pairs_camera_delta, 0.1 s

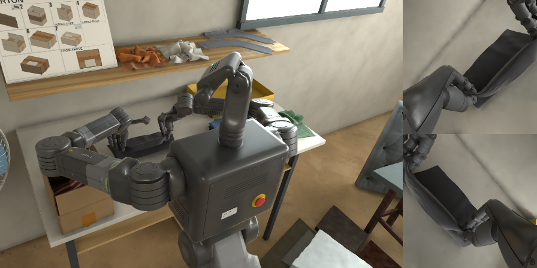R -159 5 1510, -4 83 56, -72 -41 56, 0, tips 15 34 125, 24 48 125, 4 49 126, -13 47 121, -27 49 109. L -330 52 1419, -8 84 54, 31 53 -79, 0, tips 15 -38 125, 22 -52 126, 3 -53 125, -12 -47 122, -28 -49 109. Base. Camera 1805, 10 -80 -60

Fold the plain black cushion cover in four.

R: position x=-7 y=-4 z=+16 rotation rx=-1.2 ry=+0.3 rz=-1.4 thumb thumb_x=+2 thumb_y=+22 thumb_z=-8 index index_x=-3 index_y=-10 index_z=-4 middle middle_x=+1 middle_y=-7 middle_z=-4 ring ring_x=+0 ring_y=+0 ring_z=+0 little little_x=+0 little_y=+0 little_z=+0 | L: position x=-8 y=-5 z=+17 rotation rx=-1.7 ry=+0.4 rz=+0.0 thumb thumb_x=+2 thumb_y=-19 thumb_z=-7 index index_x=-2 index_y=+12 index_z=-5 middle middle_x=+1 middle_y=+5 middle_z=-2 ring ring_x=+0 ring_y=+0 ring_z=+0 little little_x=+0 little_y=-1 little_z=+0 | base forward=+0 left=+0 turn_left=+0.0
